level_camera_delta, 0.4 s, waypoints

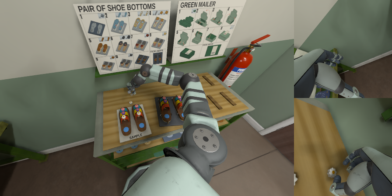R -115 534 519, 0 100 1, -68 -1 73, 18, tips 14 18 91, 14 61 92, 5 37 62, -9 34 55. L -528 347 -17, 0 100 0, 66 0 -75, 81, tips 13 10 103, 18 -89 104, 3 -89 105, -11 -90 102. Base. Head -41 49. Camera 1452, 0 76 65, 100 0 0

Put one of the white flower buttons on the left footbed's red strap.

R499533500500499501501t500500500m500500500r500500499 L501499500500500500500
